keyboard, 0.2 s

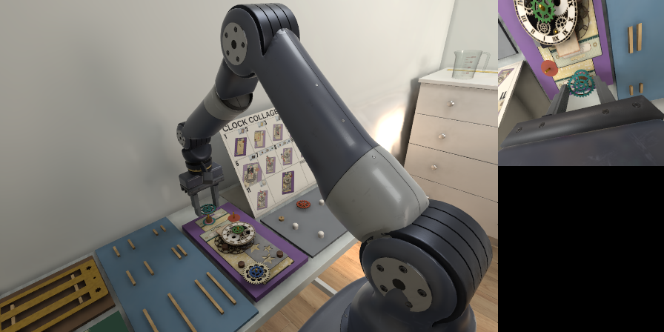R -152 466 665, 1 100 0, -77 1 -64, 49. Base. Camera 537, -3 46 89, 100 7 0

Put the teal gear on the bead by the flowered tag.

> a2 f7 x10
